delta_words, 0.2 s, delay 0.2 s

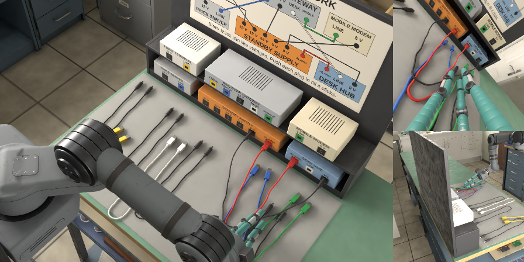R 208 1214 626, 58 34 74, 21 -94 27, 24. Base. Camera 1257, 3 80 60, 100 -4 0

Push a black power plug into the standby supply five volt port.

R right 15 away 13 ccw 1 close 2 B500500500
